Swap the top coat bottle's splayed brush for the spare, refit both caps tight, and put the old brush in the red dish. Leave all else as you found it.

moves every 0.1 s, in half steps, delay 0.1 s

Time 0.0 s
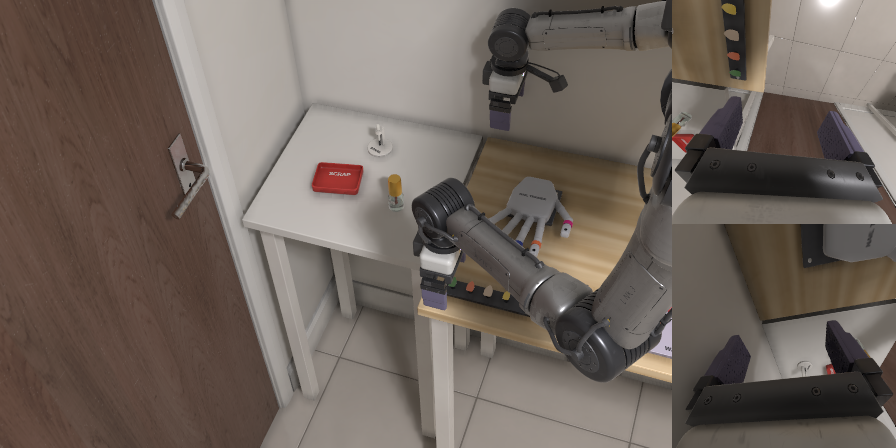C549 R556802574500600500463500407094e628732543 L517800469500600500463500407094e564744403

hold
B500505503
B500518510
B500535519
B500547526
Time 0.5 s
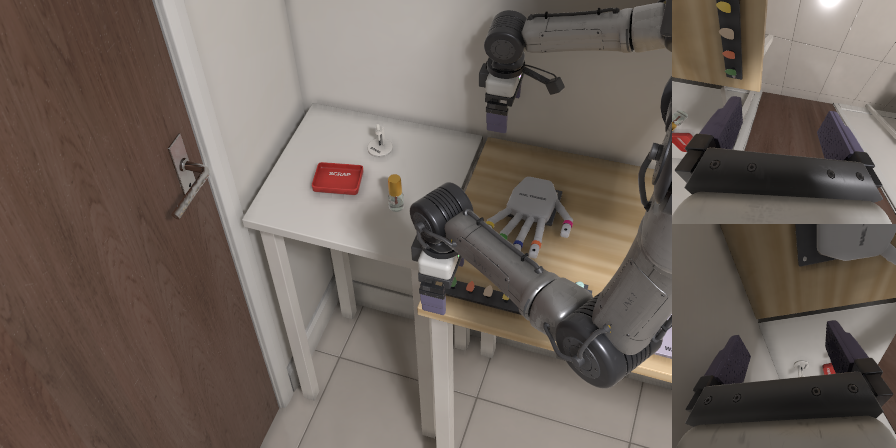C549 R552802570500600500464500407094e626732541 L516800464500600500464500407094e564744400

B501551528
B502545525
B503530517
B502513507
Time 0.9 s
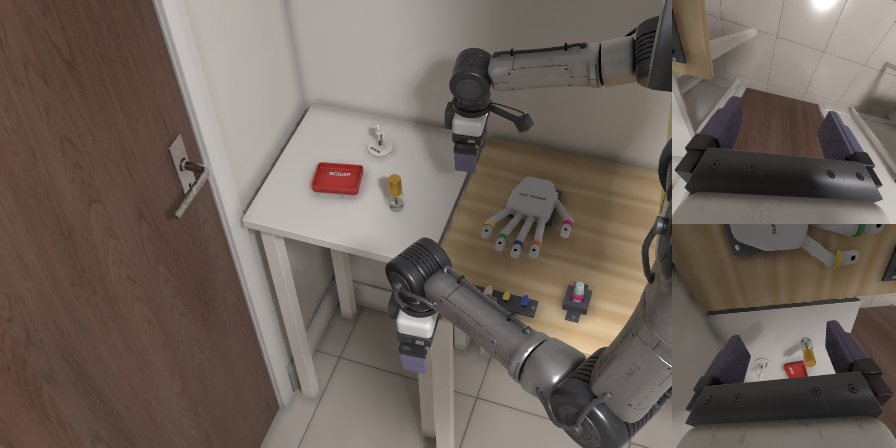C549 R534803546500600500471500404094e610732524 L505800437500600500471500404094e559744379

hold
hold
hold
hold
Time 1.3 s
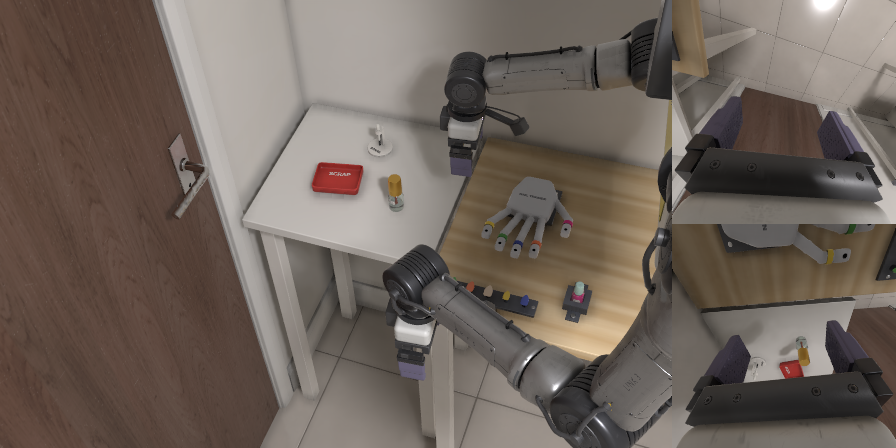C549 R533802545500600500472500404094e608732521 L505800437500600500472500404094e558744375

hold
hold
hold
hold
Re501492513
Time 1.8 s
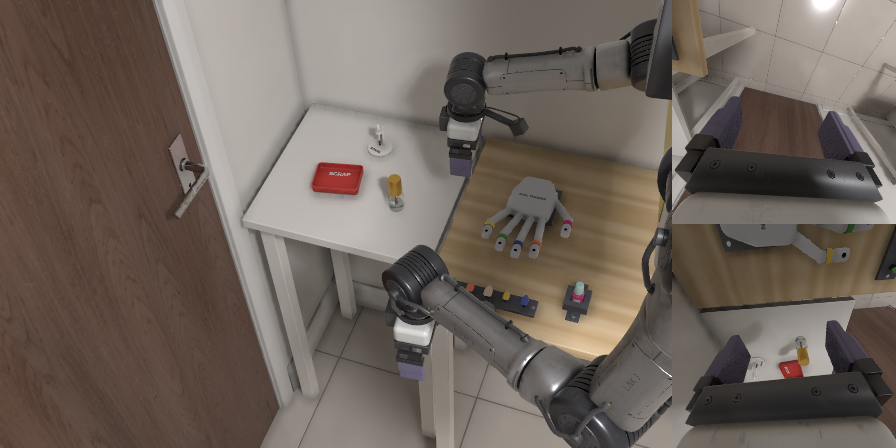C549 R533802545500600500472500404094e608732522 L505800437500600500472500404094e558744375

Re502478533
Re501468548
Re497464551
Re494462549
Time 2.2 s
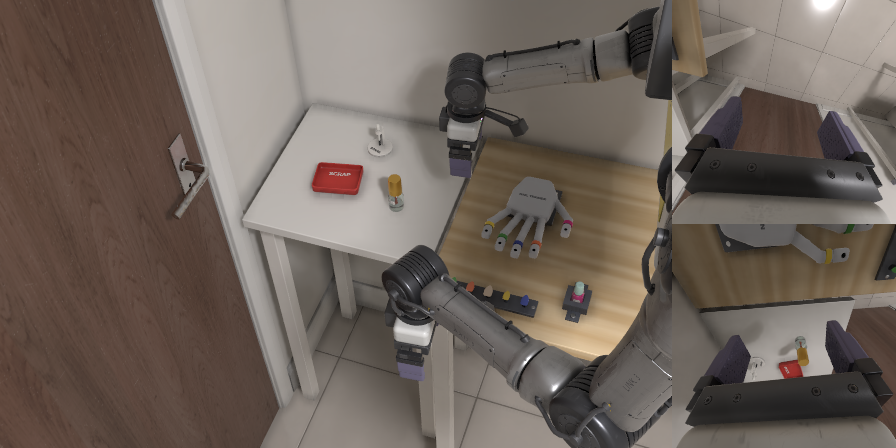C549 R533803545500600500472500404094e608728527 L505800437500600500472500404094e558744375

Re491462546
Re488462542
Re487464540
Re486466535
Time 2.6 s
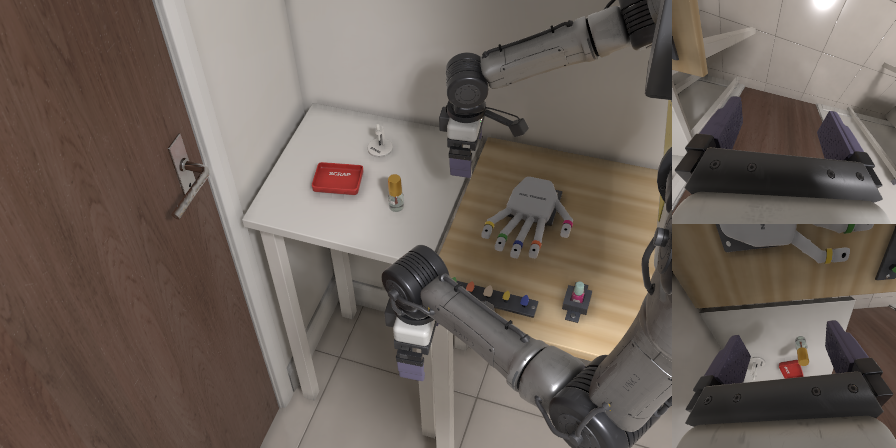C549 R533803545500600500472500404094e606721537 L505800436500600500472500404094e558744375

hold
hold
hold
hold
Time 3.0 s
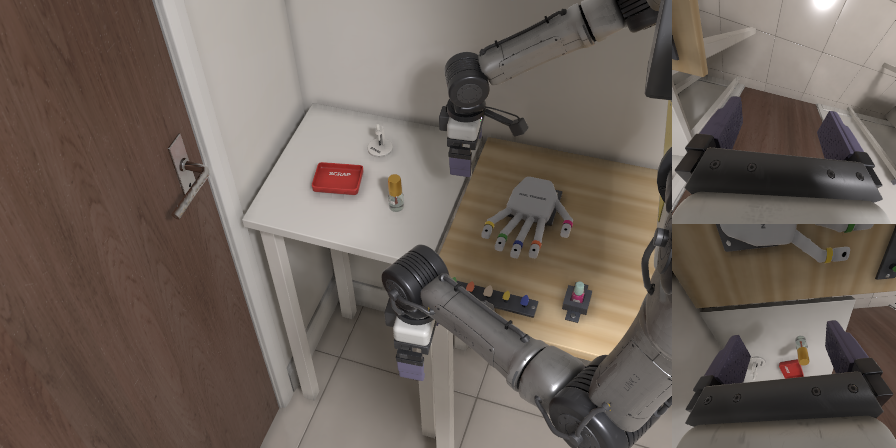C549 R533802545500600500472500404094e604716541 L505800437500600500472500404094e558744375

hold
R493484502500504500462 L499496508510500506466
R484466502500508500500 L499492519523500513500
R470438505500512500500e490478520 L500486532540500524500
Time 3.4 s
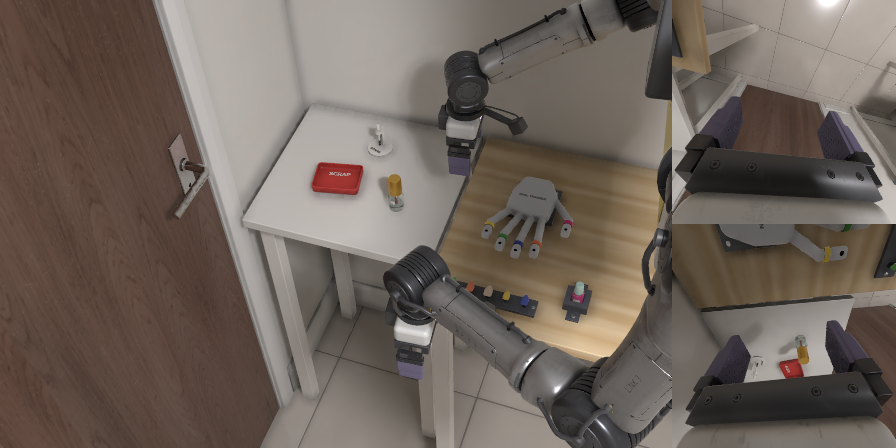C549 R532800545500600500470500405094e604716541 L505800438497600505472504404094e559744375

R463420507500516500500 L498480542553500534500
R457408507500518500500 L498474549561498537500
R457408505500520500500 L498470549564496534500
R455406506500520500500 L499466551570498525500
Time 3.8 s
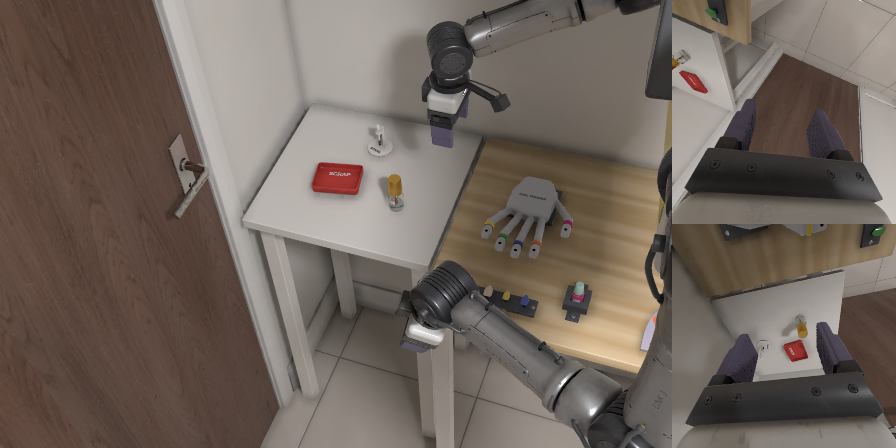C549 R524784546500600500459500409069e602711545 L505795446475588541468532411060e569746368

R456406508500518500500 L501462548571504515500
R459414506498516499500 L500462539565510504500e450498435
R462422504498516499500 L499462530557514492500e409492426
R468436505500514500500 L498466523548516487500e394486435
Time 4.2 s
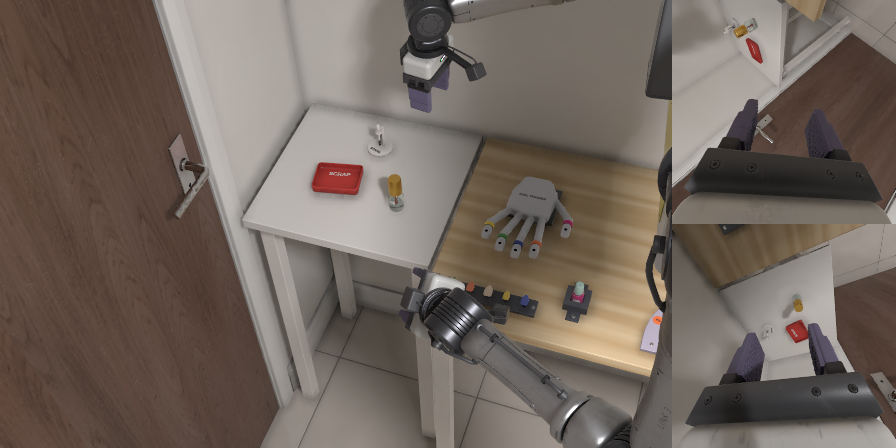C549 R516765547500600500448500415056e597707548 L505788456471558577462567436060e569746358

R475450503500512500500 L498474516536514486500e401482451
R481460503500508500500 L501480513527512487500e409478464
R482464502500508500500 L501482509525512486500e423476476
R484464502500508500500 L499482508522512487500e450484491
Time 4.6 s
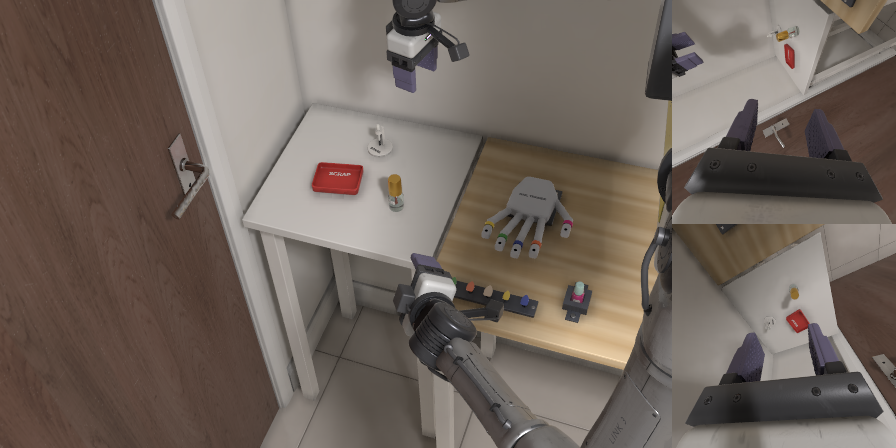C549 R511754548500600500441500419056e593705549 L505782459484539591465584458060e549743347

R481458503500508500500 L497478512526514484500e490500513
R470436505500512500500 L499462523536518473500e524514542
R460416508500518500500 L498444532547520463500
R456408508500520500500 L494434538546518454500
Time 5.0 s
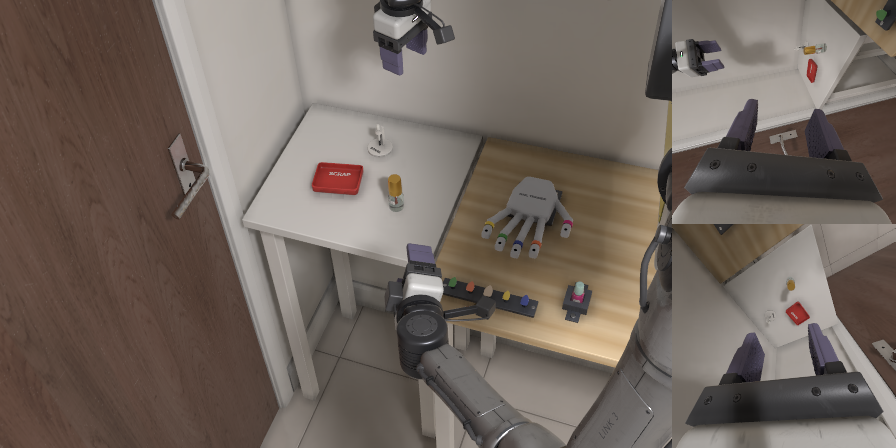C549 R505743549500600500435500424056e588703550 L505776462499519598475595481060e546742350

R459416505500518500500 L490432541539516451500
R469434503500512500500 L490432543529512447500
R481456503500508500500e476474508 L488434547520510443500
R491480501e488480508 L492436548512508442500
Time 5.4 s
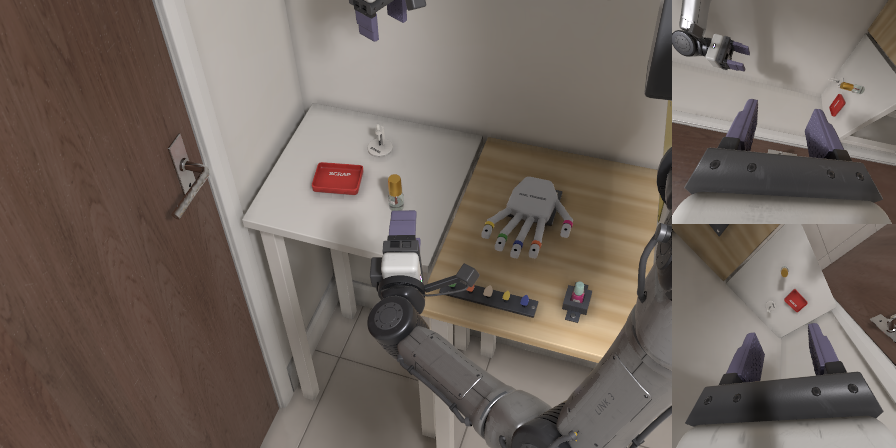C549 R498727550500600500427500432056e579699550 L503762471511491599511599507060e546743362

R497494503500502500500 L488436551507508443500
L489440549502508441500
L488442551498508439500e463484524
L490442552495510440500
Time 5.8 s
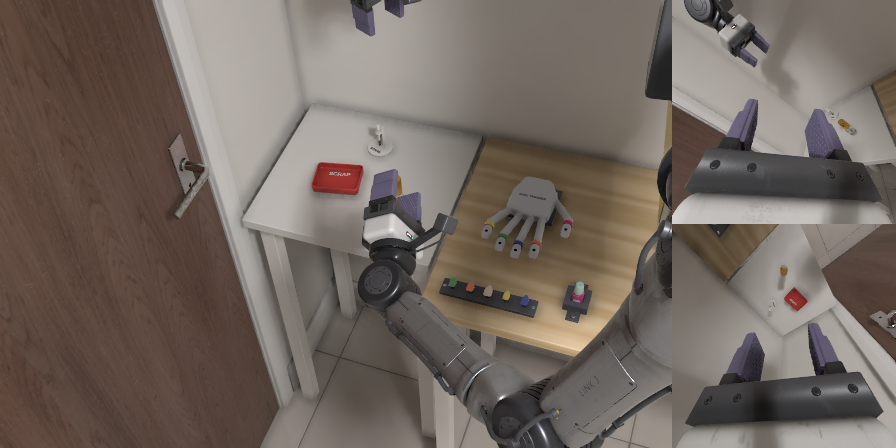C549 R497726550500600500426500433056e577696551 L500750482511483598551585509060e541741369

L490444552494512440500
L491446550492514439500
L491446550491514441500
L491446550491516441500
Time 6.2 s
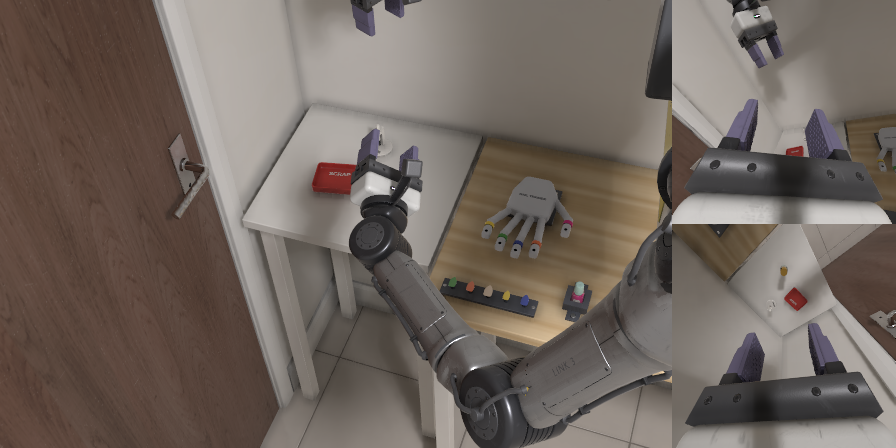C549 R497726550500600500426500433056e577696551 L498738492512482598583555500060e531736374

L493448551493518441500
L494450549495520442500
L493454545494518448500
L495464535496516460500
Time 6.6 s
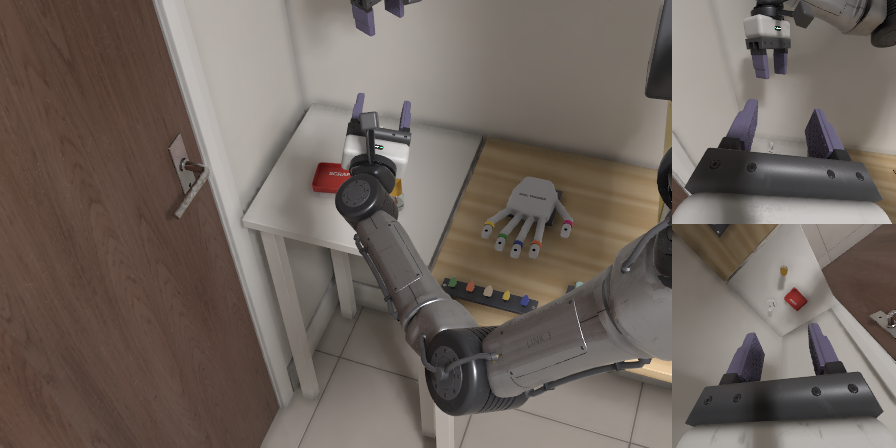C549 R497726550500600500426500433056e577696551 L497727503517481597598517486060e522729382

L498476523498510473500
L500488511499506487500
L499496502
hold
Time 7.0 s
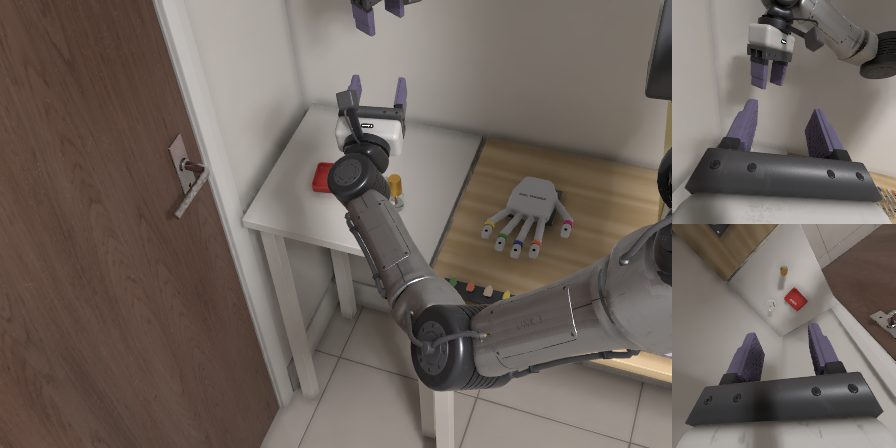C549 R497726550500600500426500433056e577696551 L496723507521479596598500479060e518725388

hold
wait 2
R500502500 L500502500
R500508500e500508500 L500508500e508512501
R501516498e500516500 L500516500e506520500
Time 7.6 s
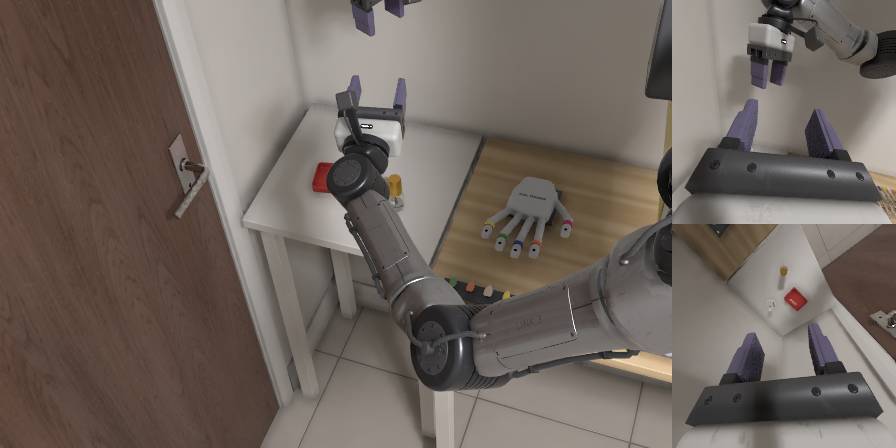C549 R497726550500600500426500433056e577696551 L496723507521479596598500479060e518725387

R501524498e500524500 L500524500e503526499
R500528500e500530500 L500528500e498530499
R499536502e498536499 L500536500e500538500
R500544500e500542500 L502542501e500542500
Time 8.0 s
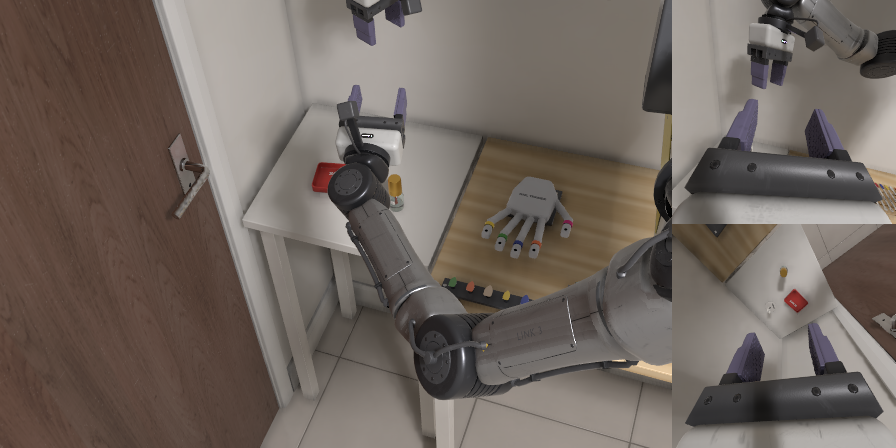C549 R497732550500600500426500433056e577701551 L496728507521479596598500479060e519730388

R501550498e501546498 L500548500e502544501
R500554500e501548498 L500554500e506546502
R500552500e501546498 L500554500e506546502
R500546500e500544500 L502546501e502544501
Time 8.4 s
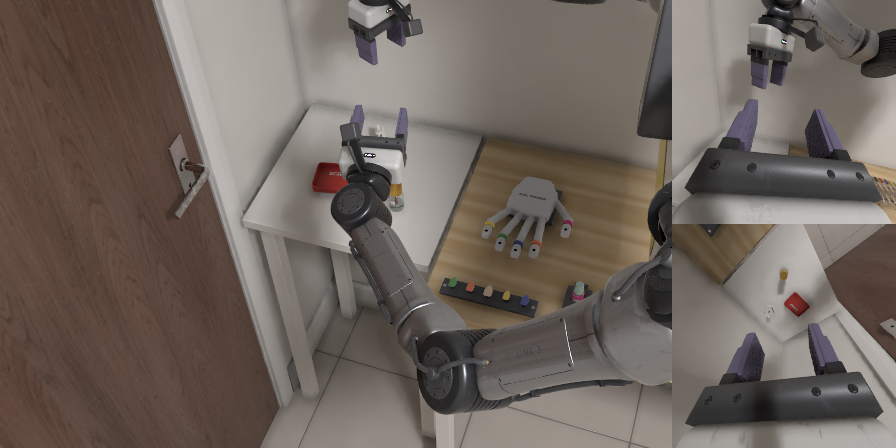C549 R497742550500600500426500433056e578710551 L496739507521479596598500479060e519739388

R500540500e500542500 L500540500e498542499
R500540500e500542500 L498540499e498542499
R500542500e500542500 L500542500e500544500
R500544500e500544500 L500544500e500544500
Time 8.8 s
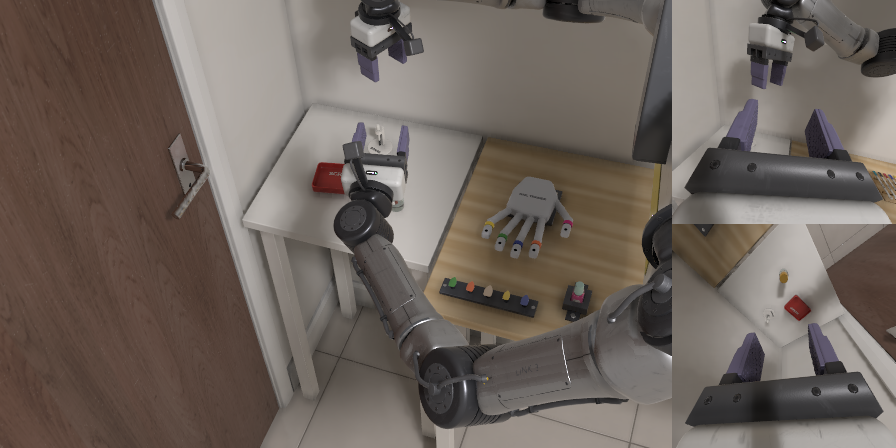C549 R497751550500600500426500433056e578719551 L496748507521479596598500479060e519748388

R500542500e500544500 L500542500e500544500
R500542500e500544500 L500544500e500544500
R500542500e500544500 L500542500e500544500
R500544500e500544500 L500544500e500544500
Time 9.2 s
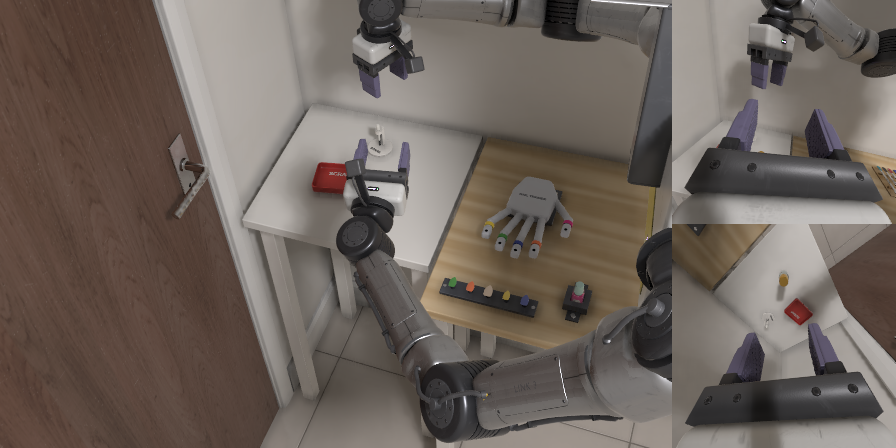C549 R497760550500600500426500433056e578728551 L496757507521479596598500479060e520757388

R500544500e500542500 L500542500e500542500
R500542500e500542500 L500542500e500542500
R500540500e500542500 L500542500e498542499
R500544500e500544500 L500544500e500544500
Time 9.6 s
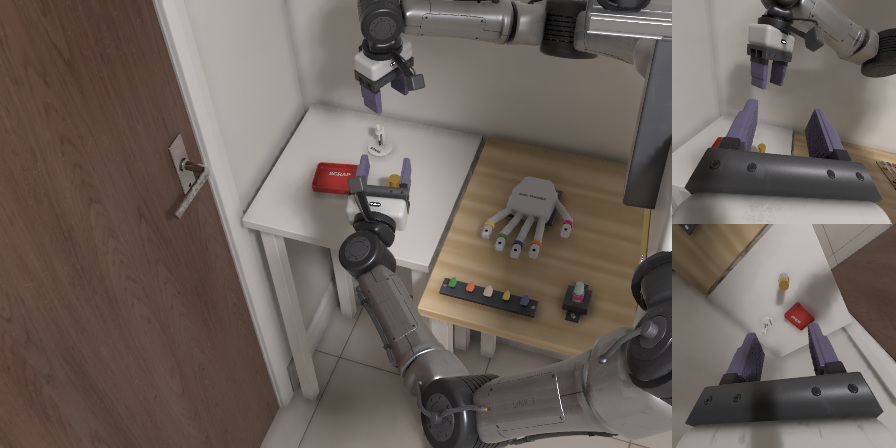C549 R497769550500600500426500433056e578737551 L496766507521479596598500479060e520766388

R500544500e500544500 L500544500e500544500
R500542500e500542500 L500542500e500544500
R500542500e500542500 L500542500e500544500
R500542500e500544500 L500542500e498544499
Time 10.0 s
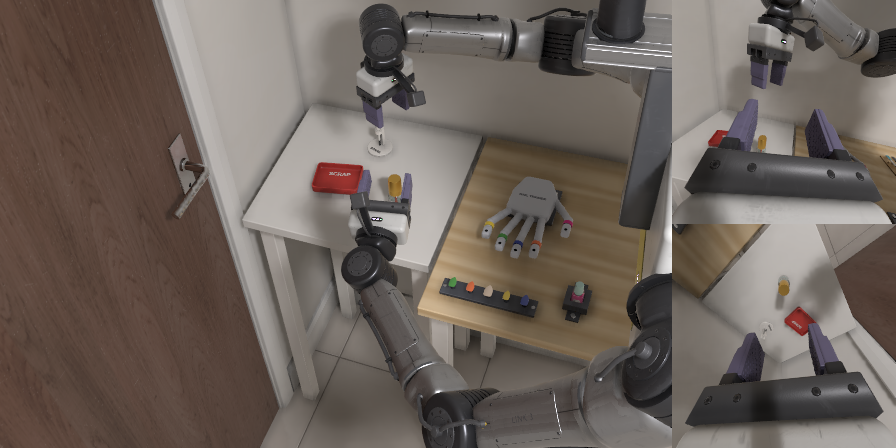C549 R497778550500600500426500433056e578747551 L496775507521479596598500479060e520775388

R500544500e500544500 L500544500e500544500
R500546500e500544500 L500546500e500544500
R500546500e500544500 L500546500e502544501
R500542500e500544500 L500542500e500542500
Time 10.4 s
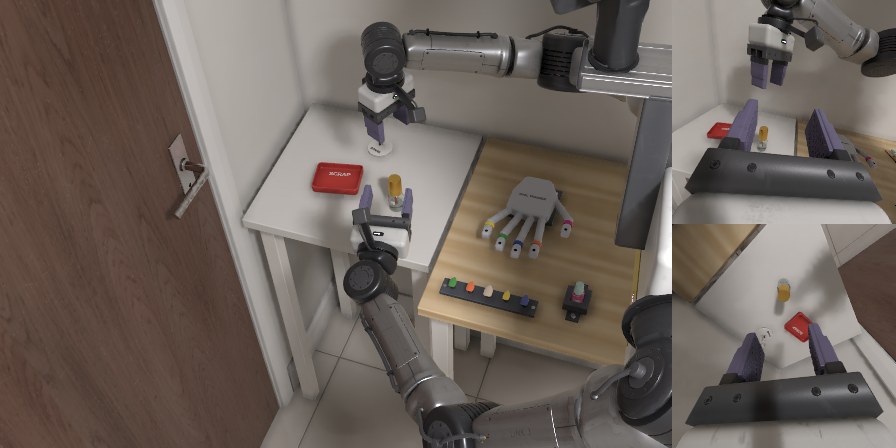C549 R497788550500600500426500433056e578756551 L496785507521479596598500479060e520785388

R500540500e500542500 L500540500e500542500
R500542500e500542500 L500540500e498542499
R500544500e500542500 L500544500e500544500
R500544500e500544500 L500546500e500544500
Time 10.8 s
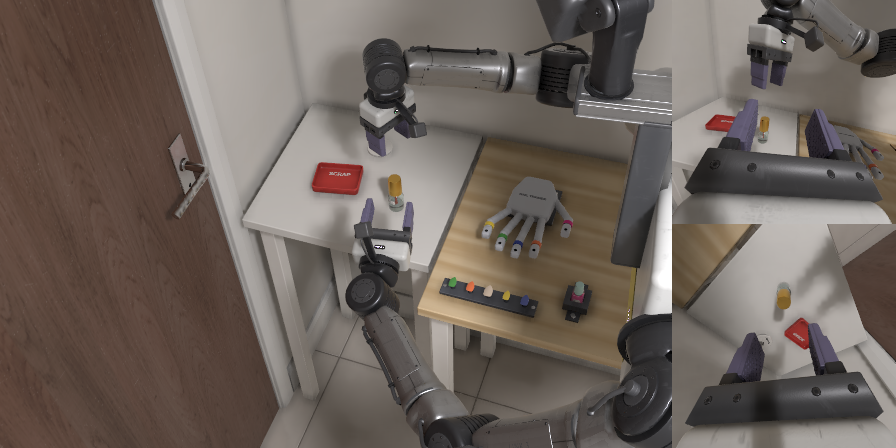C549 R497797550500600500426500433056e578765551 L496793507521479596598500479060e520793388

R500544500e500544500 L500544500e500544500
R500542500e500544500 L500542500e500542500
R500542500e500542500 L500542500e500542500
R500540500e500542500 L500542500e500542500
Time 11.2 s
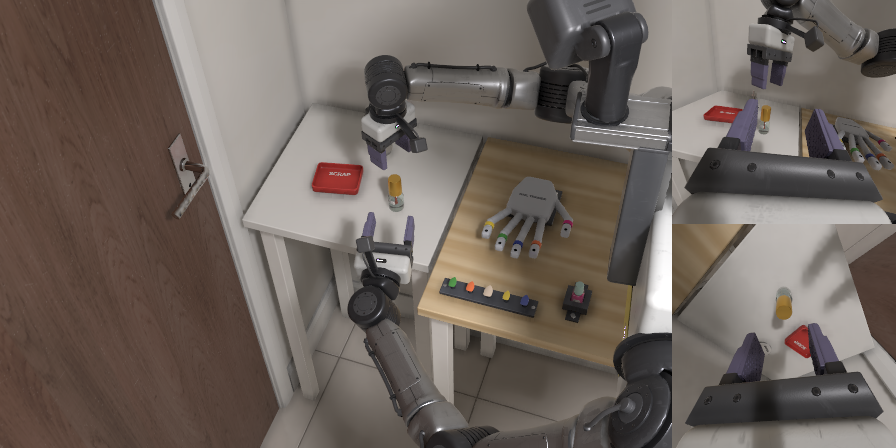C549 R497806550500600500426500433056e578774551 L496803507521479596598500479060e520803388

R500540500e500542500 L500540500e498542499
R500536500e497540501 L500536500e497542497
R500530500e497536501 L500528500e493538495
R500522500e497528501 L500522500e496528499
